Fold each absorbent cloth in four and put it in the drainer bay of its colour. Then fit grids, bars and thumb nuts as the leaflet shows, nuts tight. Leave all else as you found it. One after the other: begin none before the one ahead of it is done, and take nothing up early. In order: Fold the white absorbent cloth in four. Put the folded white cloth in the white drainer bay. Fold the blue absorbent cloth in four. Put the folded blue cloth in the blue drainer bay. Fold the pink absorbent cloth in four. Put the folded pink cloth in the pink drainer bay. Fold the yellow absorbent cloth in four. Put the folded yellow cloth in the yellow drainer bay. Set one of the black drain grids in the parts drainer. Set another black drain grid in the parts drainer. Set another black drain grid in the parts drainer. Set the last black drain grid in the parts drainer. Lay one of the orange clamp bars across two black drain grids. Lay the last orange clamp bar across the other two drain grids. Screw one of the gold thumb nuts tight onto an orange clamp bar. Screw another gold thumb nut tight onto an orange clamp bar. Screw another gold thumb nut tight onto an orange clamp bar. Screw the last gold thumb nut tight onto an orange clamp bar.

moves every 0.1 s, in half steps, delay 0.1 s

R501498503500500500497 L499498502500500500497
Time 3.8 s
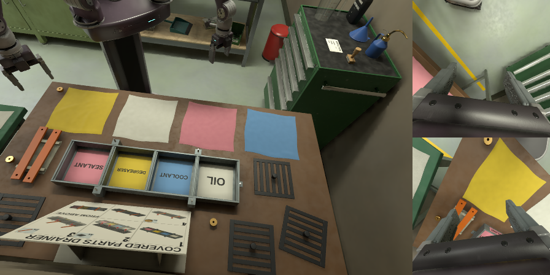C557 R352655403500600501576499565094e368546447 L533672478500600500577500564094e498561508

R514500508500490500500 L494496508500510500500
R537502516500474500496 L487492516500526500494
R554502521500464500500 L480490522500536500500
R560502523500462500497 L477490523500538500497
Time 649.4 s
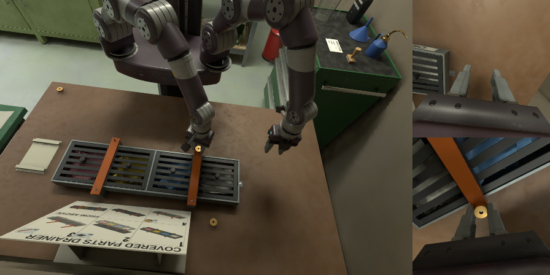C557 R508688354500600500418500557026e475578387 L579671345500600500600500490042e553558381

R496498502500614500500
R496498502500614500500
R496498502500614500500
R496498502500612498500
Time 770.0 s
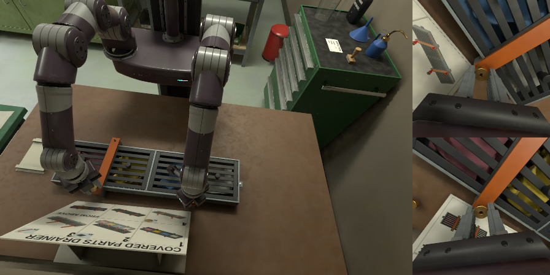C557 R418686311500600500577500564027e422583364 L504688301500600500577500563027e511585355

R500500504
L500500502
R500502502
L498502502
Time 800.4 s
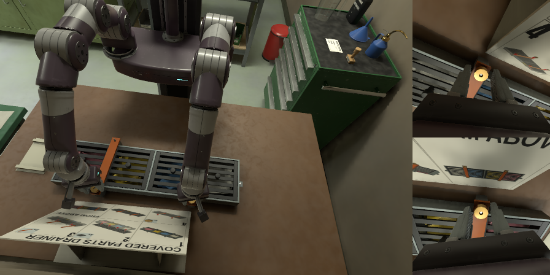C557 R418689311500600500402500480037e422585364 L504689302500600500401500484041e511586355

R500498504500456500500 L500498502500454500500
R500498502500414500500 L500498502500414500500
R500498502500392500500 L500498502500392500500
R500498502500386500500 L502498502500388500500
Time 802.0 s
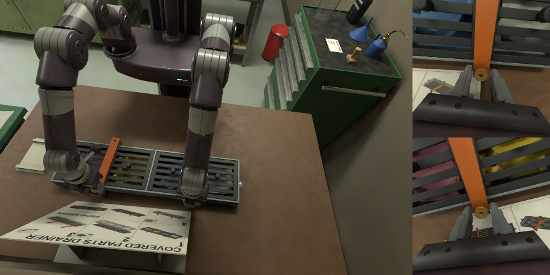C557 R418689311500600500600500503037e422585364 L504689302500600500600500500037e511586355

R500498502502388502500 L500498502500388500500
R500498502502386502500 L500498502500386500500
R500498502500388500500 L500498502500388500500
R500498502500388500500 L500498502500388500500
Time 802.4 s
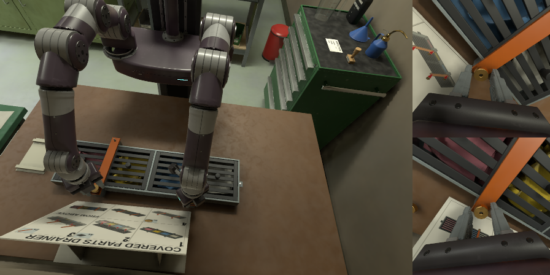C557 R418689311500600500566500575037e422585364 L504689302501600500569499572037e511586355

R500498504500386500500 L500498502500386500500
R500498502500386500500 L500498502500386500500
R500498502500390500500 L500498502498390500500
R500498502500388502500 L500498502498388500500
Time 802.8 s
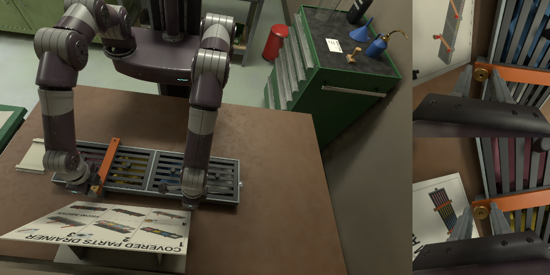C557 R418689311500600500491500600037e421585364 L504689302500600500494500600037e511586355

R500498502500386502500 L500498504500388500500
R500496502500386500500 L500498504500388500500
R500496502500388500500 L500498502500386500500
R500498502500396500500 L500498502500394500500
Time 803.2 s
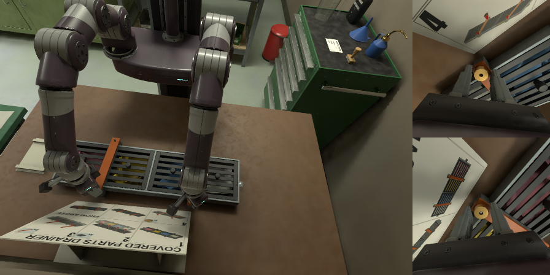C557 R418689311500600500421500561037e422585364 L504689302500600500423500564037e511586355

R502498504500432500500 L500498502500432500500
hold
R500498502498496500500 L500498502500496500500
R500498502498500500481 L500498502500500500481
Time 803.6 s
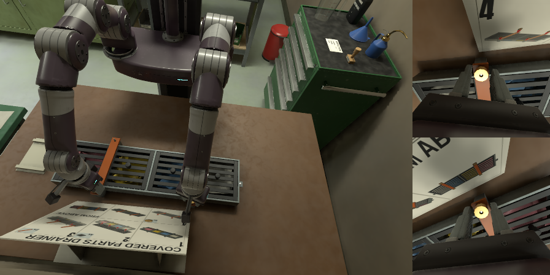C557 R418689312500600500406500535037e422585364 L504689302500600501408500538037e511586355

R500498502
hold
hold
R500498502500500500490 L500498502500500500490
R500498502500500500490
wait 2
R500498502500508500500 L500498502498508500500
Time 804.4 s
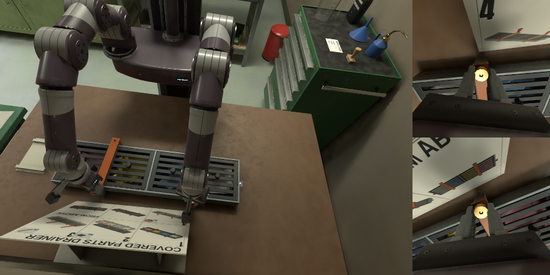C557 R418689312500600500406500535026e422585364 L504689302500600501408500538027e511586355

R500498502500546500500 L500498502498546500500
R500500502500588498500 L500498502500588500500
R500500502500610498500 L500498502500610500500
R500498502500612500500 L500498502500612500500
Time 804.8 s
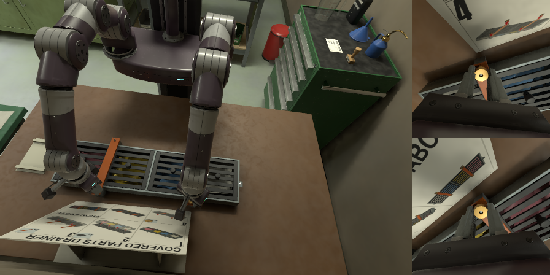C557 R418689311500600500429500570026e422585364 L504689302500600500431500573026e511586355

R500498502500612500500 L500498502500612500500
R500498502500612500500 L500498502500612500500
R500500502498614500500 L500498502500614500500
R500500502498612500500 L500498502500612500500
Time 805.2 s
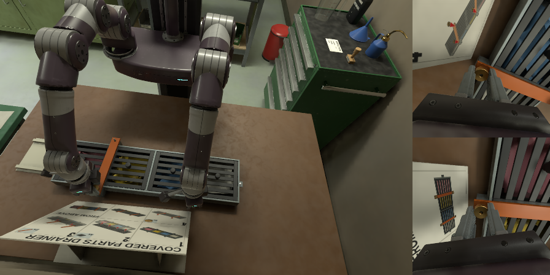C557 R418689311500600500502500600026e422585364 L504689302500600500506500600026e511586355

R500498504498614498500 L500498502500614500500
R500498504500612498500 L500498502500612500500
R500498504500612498500 L500498504500612500500
R500498504500612500500 L500498504500612500500
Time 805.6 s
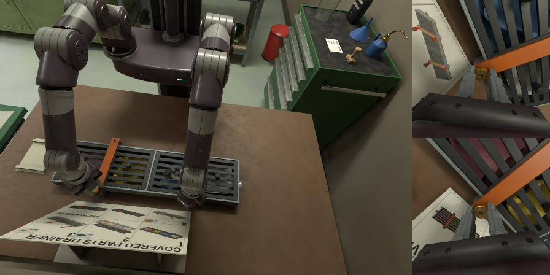C557 R418689311500600500575500566026e422585364 L504689302501600500577499563026e511586355

R500498504500612498500 L500498504500612500500
R500498504500612498500 L500498504500612500500
R500498504500612498500 L500498504500612500500
R500498504500606498500 L500498504500606500500
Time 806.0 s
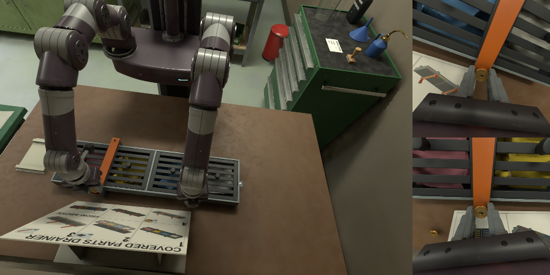C557 R418689311500600500600500491026e422585364 L504689302501600500599499487026e511586355

R500498504500568498500 L500498504500568500500
R500498504500526498500
L500498504500504500500
R500498504500500500500
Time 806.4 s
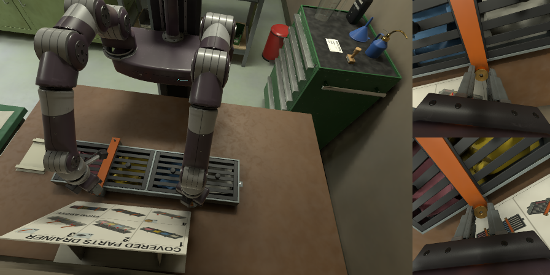C557 R418689311500600500588500452026e422585364 L504689302500600500586499449026e511585355

hold
hold
R500498504500526500500 L500498504500526500500
R500498504500554500500 L500498504500554500500
R502498504500566500500 L500498504500566500500
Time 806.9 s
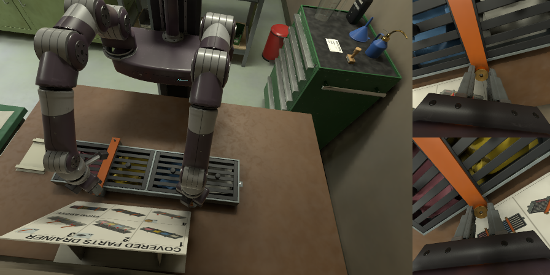C557 R418689311500600500581500441026e422585364 L504689302500600499579499439026e511585355

R502498504500566500500 L500498504500568500500
R502498504500566500500 L500498504500568500500
R502498504500568498500 L500498504500568500500
R502498504498566498500 L500498502500566500500
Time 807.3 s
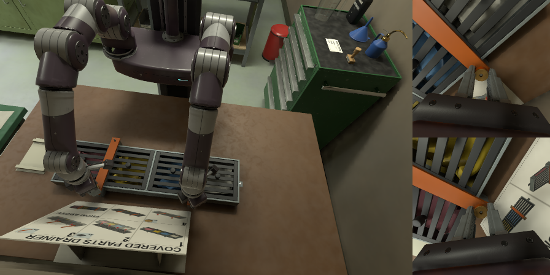C557 R418689311500600500544501410026e422585364 L504689302500600499541499409026e511585355

R502498504498568500500 L500498502500568500500
R502498504500568500500 L500498502500566500500
R502498504500564498500 L500498502500562500500
R502498504500540498500 L500498502500540500500
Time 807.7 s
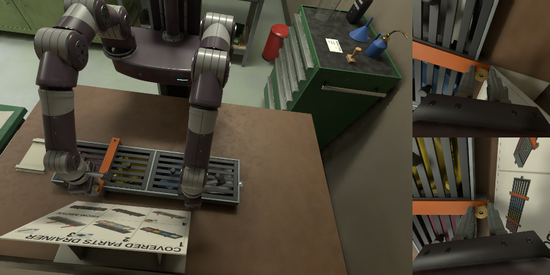C557 R418689311500600500497500400026e422585364 L504690302500600500494500400026e511586355

L500498502500516500500
hold
hold
R502498504500526500500 L500498502500526500500
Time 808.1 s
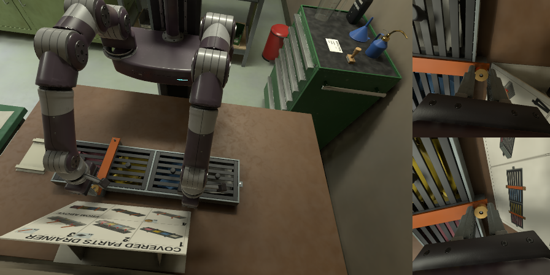C557 R418689311500600500485500401026e422585364 L504690302500600500482500402026e511586355

R502498504500554500500 L500498502500554500500
R502498504500566500500 L500498502500566500500
R502498502500566500500 L502498502500566500500
R500498502500566498500 L502498502500566500500
